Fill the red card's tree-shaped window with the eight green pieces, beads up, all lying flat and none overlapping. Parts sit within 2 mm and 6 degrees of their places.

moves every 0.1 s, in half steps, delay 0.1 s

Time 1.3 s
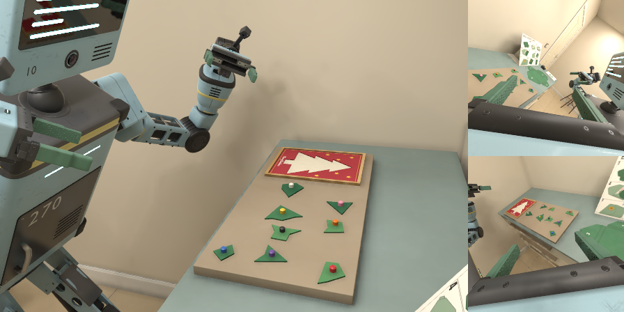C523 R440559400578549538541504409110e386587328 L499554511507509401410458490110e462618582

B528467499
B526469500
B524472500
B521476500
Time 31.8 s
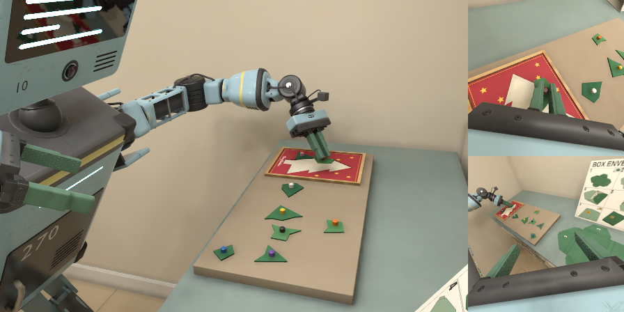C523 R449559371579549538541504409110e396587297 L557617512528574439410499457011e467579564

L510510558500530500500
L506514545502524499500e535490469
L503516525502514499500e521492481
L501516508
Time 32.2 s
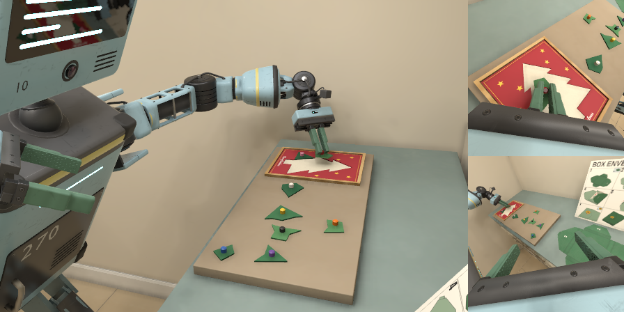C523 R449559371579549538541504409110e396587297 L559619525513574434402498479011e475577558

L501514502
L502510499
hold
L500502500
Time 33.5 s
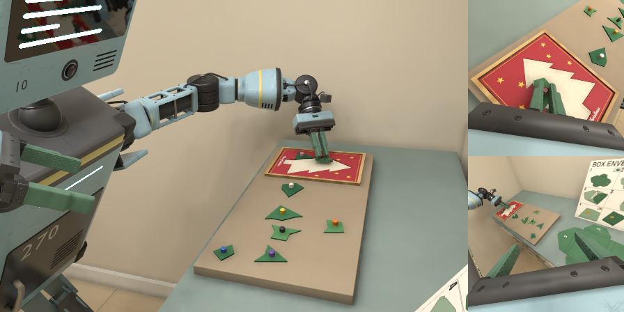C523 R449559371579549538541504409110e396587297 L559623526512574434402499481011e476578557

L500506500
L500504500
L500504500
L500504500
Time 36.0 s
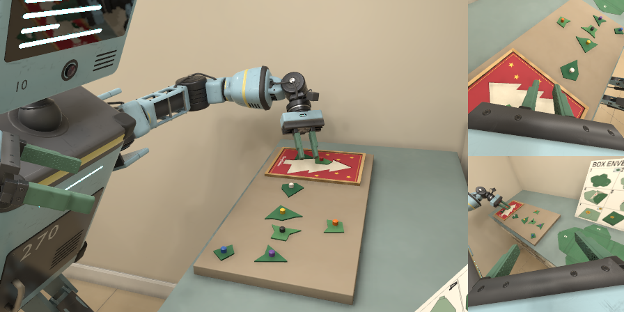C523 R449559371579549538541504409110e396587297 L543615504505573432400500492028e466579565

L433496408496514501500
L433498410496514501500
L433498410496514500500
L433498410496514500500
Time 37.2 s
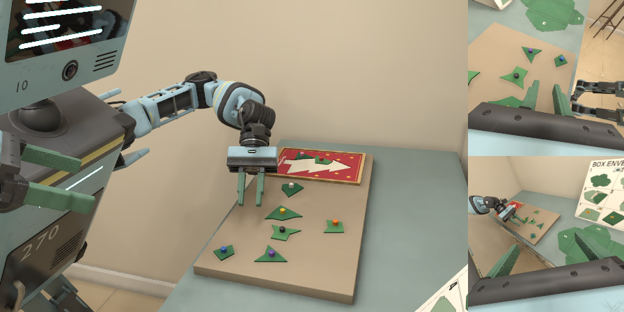C523 R449559371579549538541504409110e396587297 L500615446485568428402500521028e476575557

L448512419498510501500e548478447
L462516440498508501500e538486453
L477512464
L490506485
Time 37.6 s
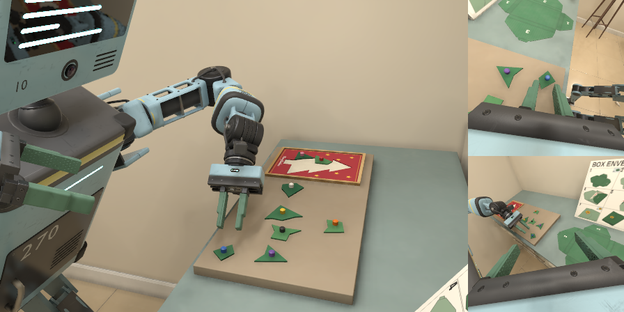C523 R449559371579549538541504409110e396587297 L490619430479567429404499528028e487570544

L499502496499500498500
hold
hold
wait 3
L495508487
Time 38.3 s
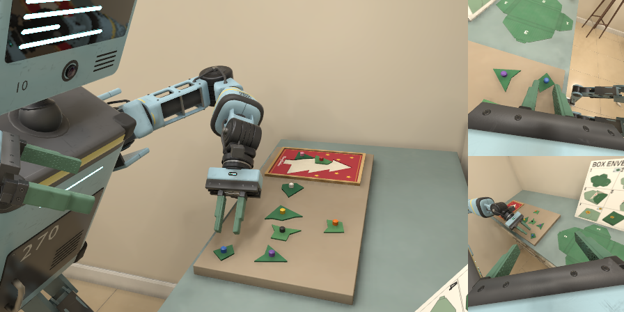C523 R449559371579549538541504409110e396587297 L489619430479567428404500528028e487570544

L490518474
L489524470
L492522473
L495516481
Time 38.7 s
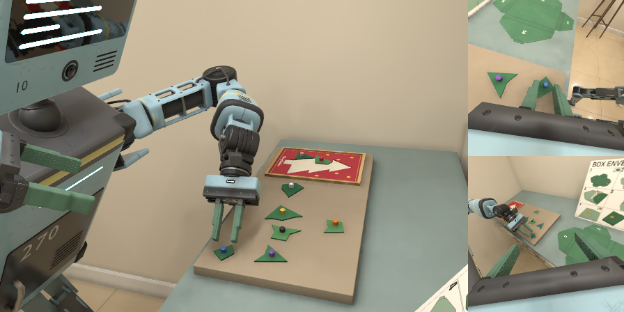C523 R449559371579549538541504409110e396587297 L488622425479567429404500528028e490569540

L498510490
L499504496
hold
hold
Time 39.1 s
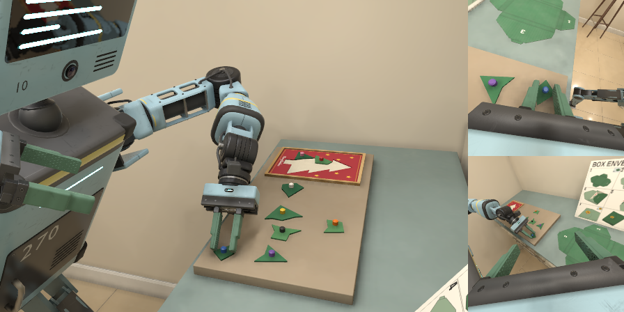C523 R449559371579549538541504409110e396587297 L487624423479567428404500528028e492569537

L500500500500500500472
hold
hold
hold
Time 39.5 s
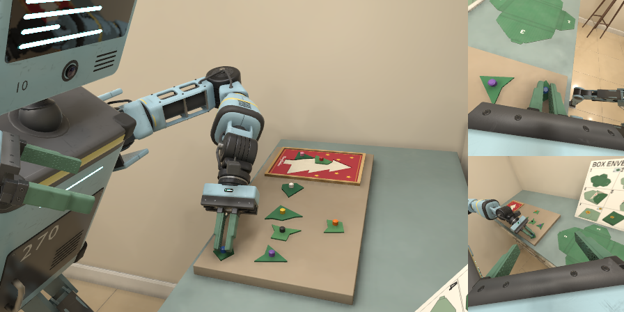C523 R449559371579549538541504409110e396587297 L487624423479567428404500528011e492569537

hold
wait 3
L507480506500494500500
L515464516500488500500
L527468530500478500500
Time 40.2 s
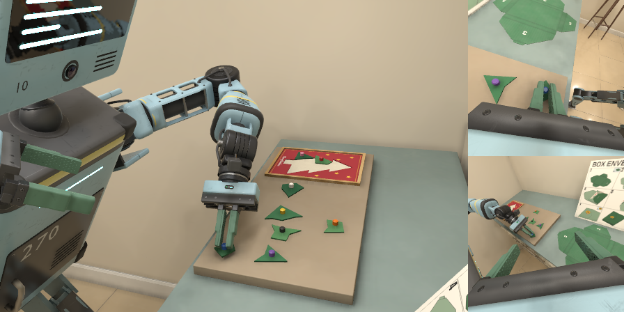C523 R449559371579549538541504409110e396587297 L488622423482567428403500525011e492569537

L540480543500468500500
L545488549500462500500
L546492553500462500500
L544494554500462500500e459524550
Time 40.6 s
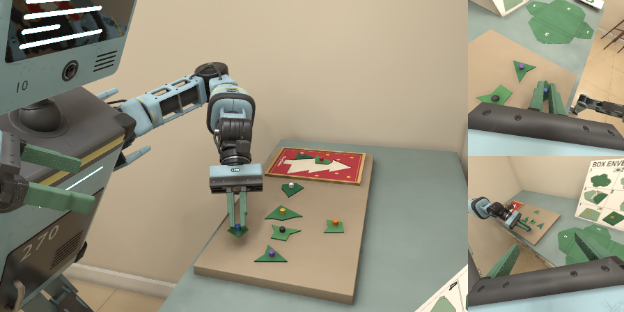C523 R449559371579549538541504409110e396587297 L498617434502567425400500497011e482568550

L544496554500462500500e461534545
L545496556500462500500
L546496557500460500500
L543496556500460500500
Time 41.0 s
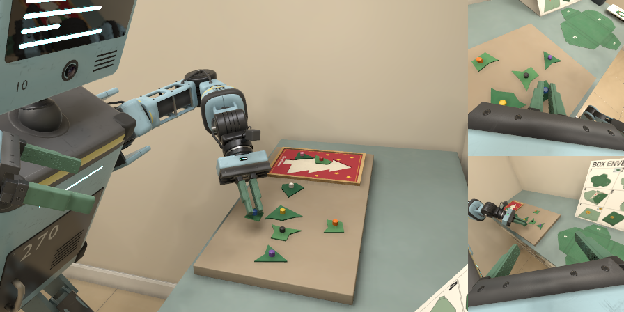C523 R449559371579549538541504409110e396587297 L507616447524567429405500468011e473575559

L542498559502462499500
L543498561502462499500
L540498560500462500500
L540498560500462500500
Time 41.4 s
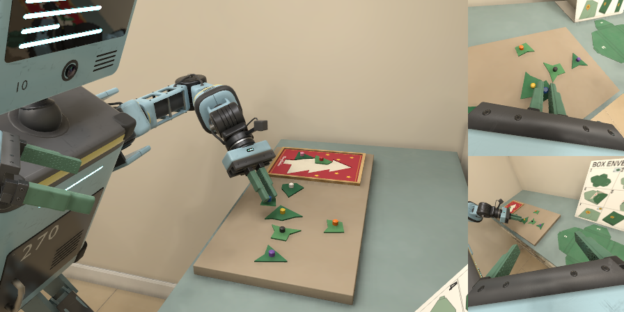C523 R449559371579549538541504409110e396587297 L516616458541567438416501445011e467578564

L539500562500462500500
L539500562500462500500
L537500563500462500500
L537498563502462499500
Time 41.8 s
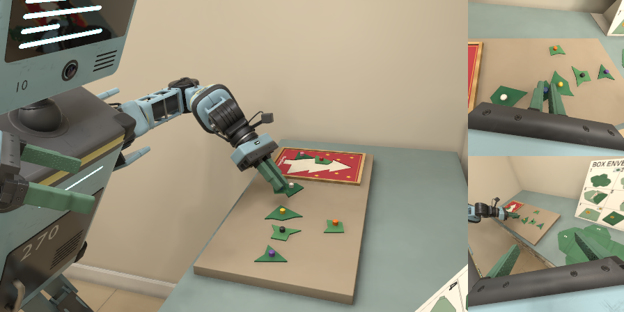C523 R449559371579549538541504409110e396587297 L525616473559567454438500421011e460582568

L534498562502460499500
L533500563500460500500
L533500563500462500500
L533500563500462500500
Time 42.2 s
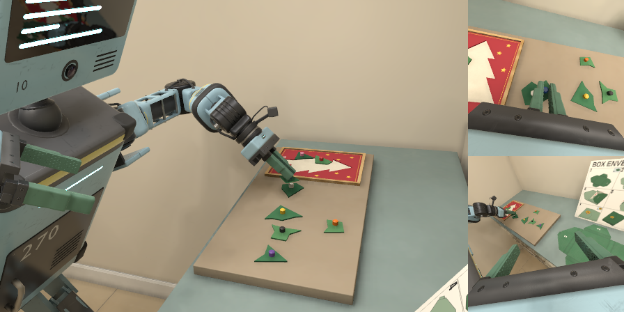C523 R449559371579549538541504409110e396587297 L533615487570567474464501407011e458583569

L530502561501462502500
L528502562501462502500
L530500561502462499500
L527500560502462499500
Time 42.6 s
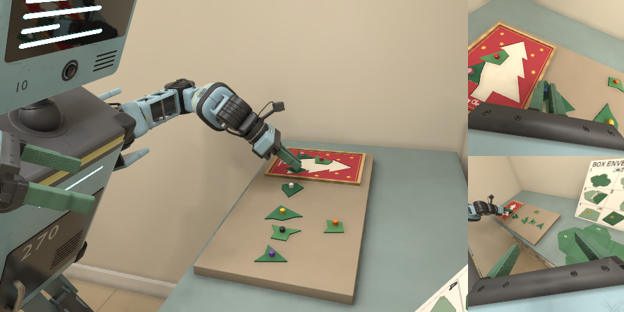C523 R449559371579549538541504409110e396587297 L538616499573567492489501401011e458583569

L527502560500462500500
L525504561500460500500
L523504560500460500500
L524502557500462500500
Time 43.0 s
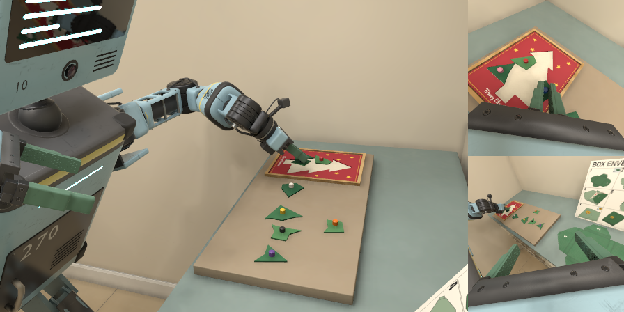C523 R449559371579549538541504409110e396587297 L545616514572567517522501402011e461582568

L524504557500462500500
L522506558502462499500
Re502500499 L519508555502464499500e519486488
L515510546500468500500
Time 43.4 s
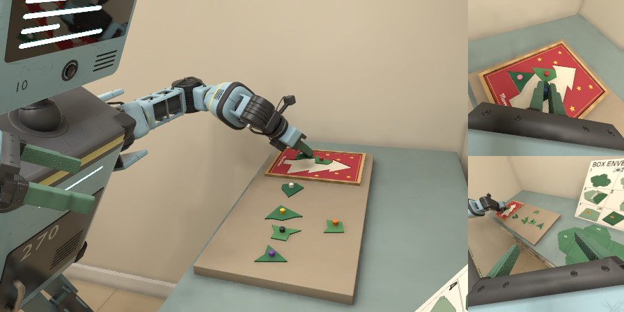C523 R449559371579549538541504409110e396587297 L549618525566567535546501411011e464581566

L514510535500474500500
L506518521501486502500
L502518506
L500514500
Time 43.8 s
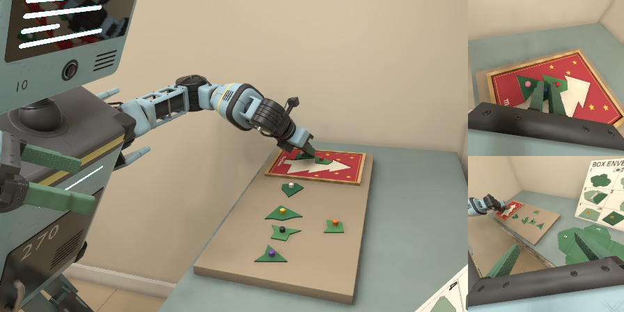C523 R449559371579549538541504409110e396587297 L552621532559567544559502419011e467579564

L500508500
L500504500
hold
hold
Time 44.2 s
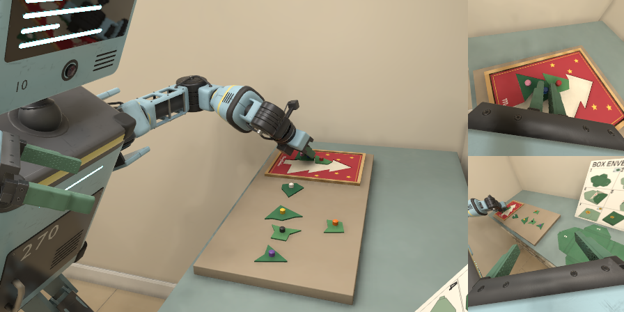C523 R449559371579549538541504409110e396587297 L552622532559567544558502419011e467579564

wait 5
L500502500
L500504500
L500504500
L500504500
L500504500
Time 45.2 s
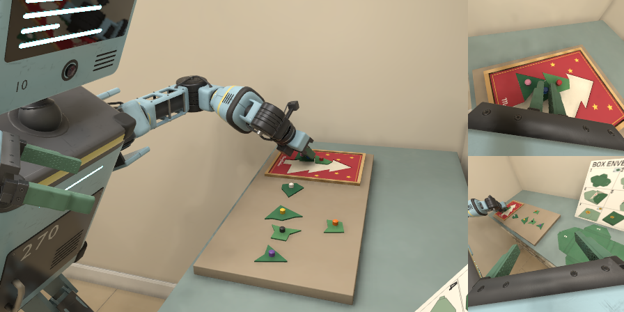C523 R449559371579549538541504409110e396587297 L552623532559567544558501419011e467579564

L500504500
L500504500
L503504501
L503504503
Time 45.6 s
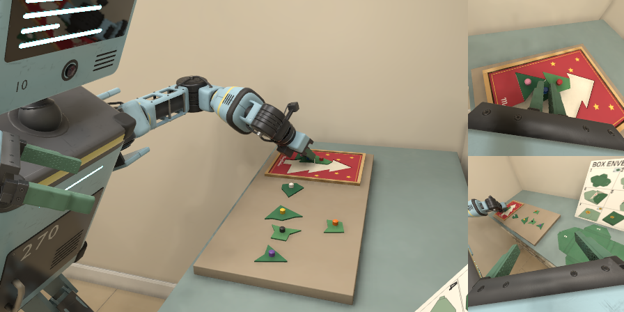C523 R449559371579549538541504409110e396587297 L552624532559567544558501419011e467579564

hold
hold
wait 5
L500500500499500498510
L500500500499500498508
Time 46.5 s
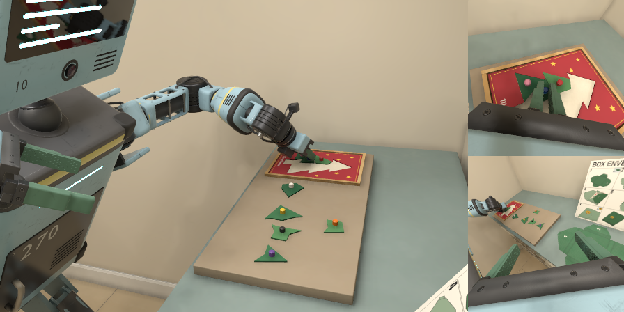C523 R449559371579549538541504409110e396587297 L552624532560567544558501419011e467580564

L500500500500500500500
hold
L498488494
L494468485
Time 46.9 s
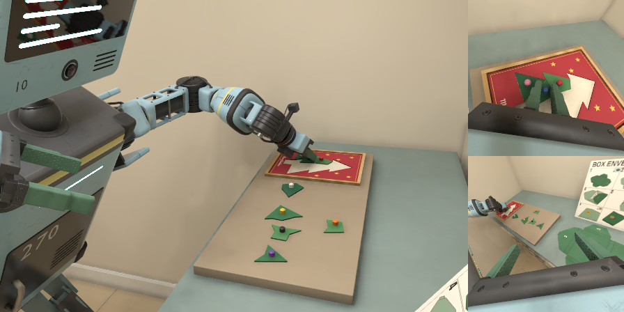C523 R449559371579549538541504409110e396587297 L552624532560567544559501419019e467579564

L485460461
L471468430500502500500
L462478407500504500509e537472469
L458486401e548468458
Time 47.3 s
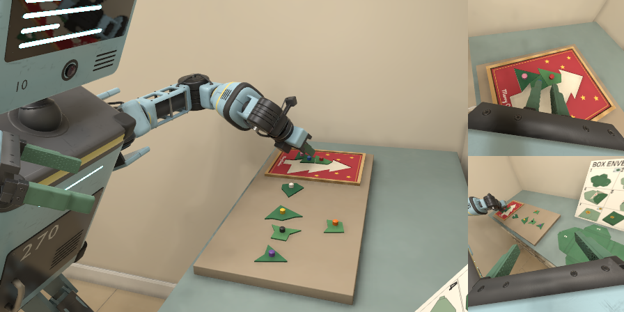C523 R449559371579549538541504409110e396587297 L547617521560567543558501418019e473575560

L458488401e553468450
L458494402500502500500e553466443
L460496402
L459496400500502500500
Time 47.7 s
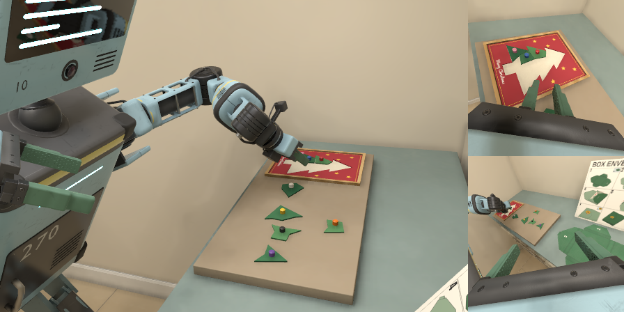C523 R449559371579549538541504409110e396587297 L538614499561567542556501417028e484568547

L457498399
L458498401498502501500e547464409
L459498400498504501500e538450398
L459498400e529444392
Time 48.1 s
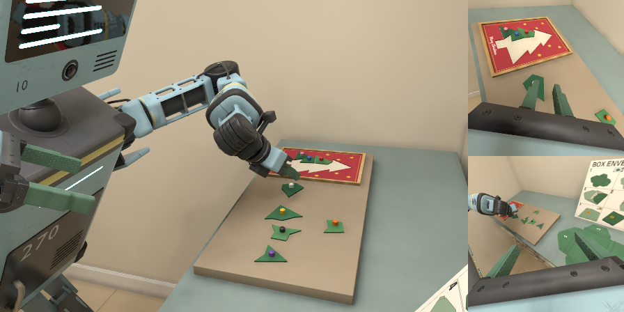C523 R449559371579549538541504409110e396587297 L529614477562567541555500416028e495561527

L459500400500502500500e522448384
L459502400500502500500e513454384
L460502402500504500500e506466386
L460504402e497470386
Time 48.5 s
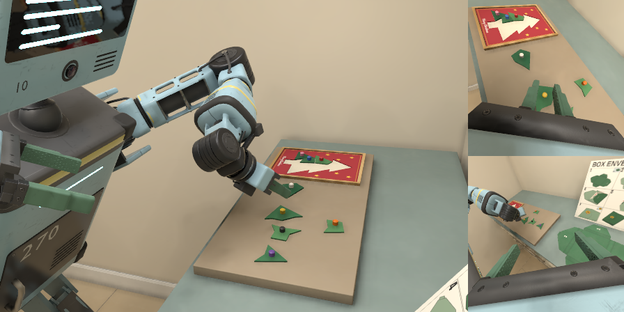C523 R449559371579549538541504409110e396587297 L520614455563566540553501415028e499551501

L459504400498502501500e491478388
L459504400498502501500e481480389
L461508399498504501500e473484390
L464510400e473498397
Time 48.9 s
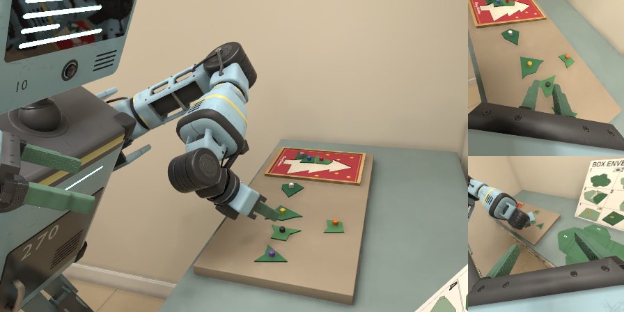C523 R449559371579549538541504409110e396587297 L512615436564567539552500415028e496547482

L472512415500502500500
L485516439500502500500
L495516465
L501508487
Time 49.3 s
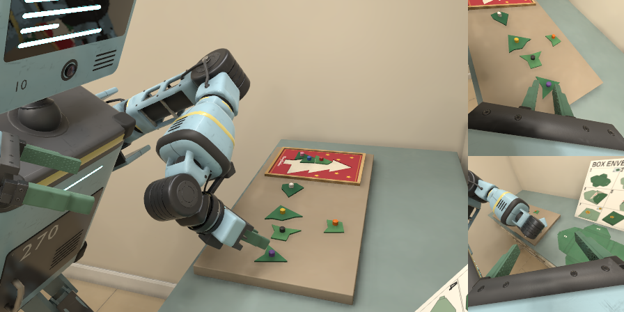C523 R449559371579549538541504409110e396587297 L506618417564566538551501414028e492549462

hold
hold
L501500502
hold
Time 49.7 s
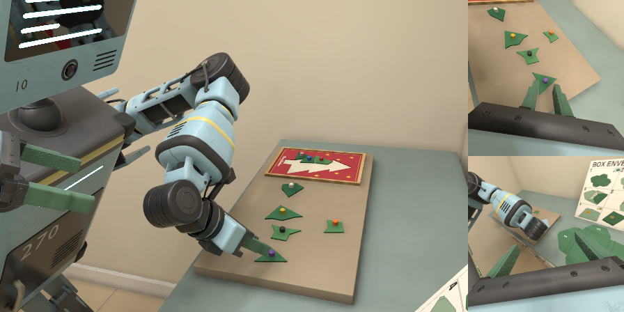C523 R449559371579549538541504409110e396587297 L506619416564567538551500414028e492550462

hold
hold
L514510508
L525522514
L528526517
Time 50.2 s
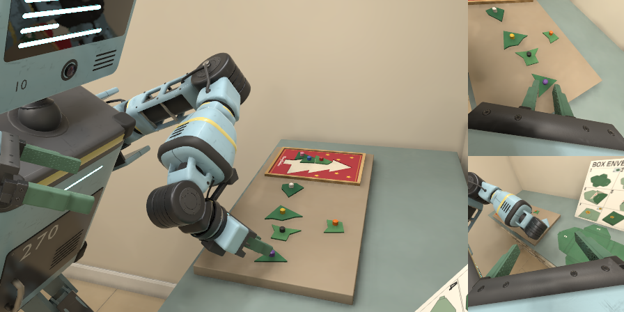C523 R448559371579549538541504409110e396587297 L508620417564567538551500414028e492550463

L525524516
L517518511
L511510506
hold
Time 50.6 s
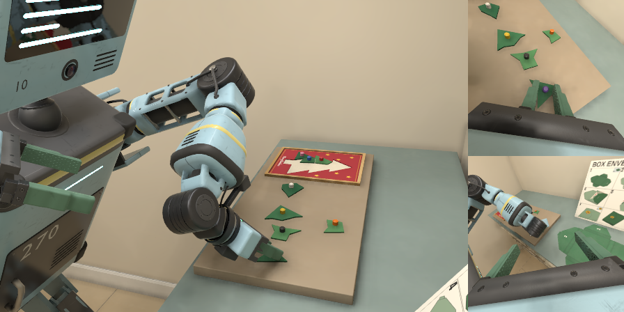C523 R449559371579549538541504409110e396587297 L513625420564567538551500414028e495553466

hold
L499500498500500500472
hold
hold
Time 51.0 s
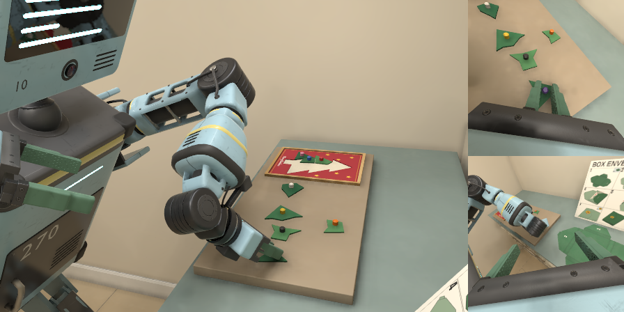C523 R449559371579549538541504409110e396587297 L513625420564567538551500414012e495553466

hold
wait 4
L503480507499506498500
L509462518499512498500
L520466535500522500500
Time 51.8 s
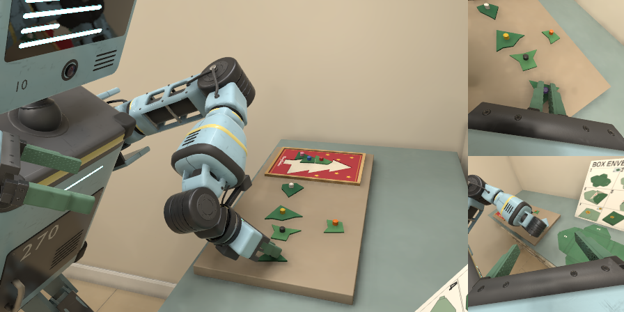C523 R449559371579549538541504409110e396587297 L514623421565566537549500413011e495552467

L530478551500532500500
L534488560500536500500e507474602
L533492563501536502500e508492615
L530494561501536502500e513526630
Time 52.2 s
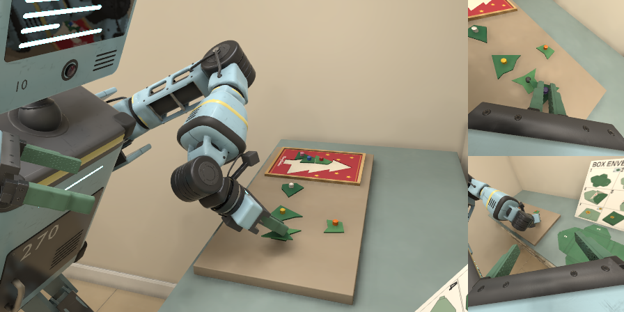C523 R449559371579549538541504409110e396587297 L519618431572566521529499404011e496546485

L529494564500536500500e509548642
L529496566499538498500e495556648
L528496568502538499500e475550647
L526496567502536499500e459548644
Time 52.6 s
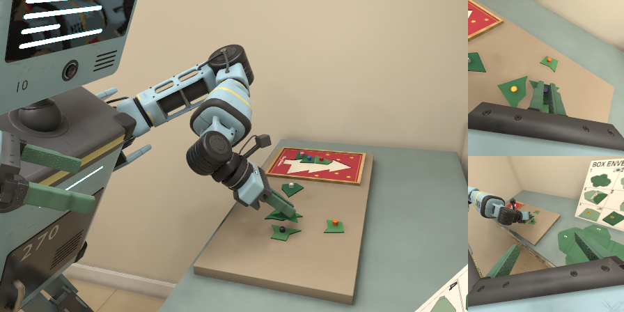C523 R449559371579549538541504409110e396587297 L526617446574567498497500400011e495556524

L524496568500536500500e443560642
L523498571500538500500e427570635
L521500571500538500500e415568620
L520502574500538500500
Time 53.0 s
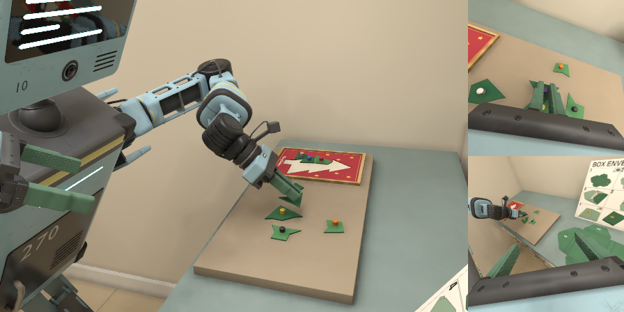C523 R449559371579549538541504409110e396587297 L531616461571567477469500405011e480570552

L519500572500536500500
L517500573500536500500
L516500571500538500500
L514500570500538500500
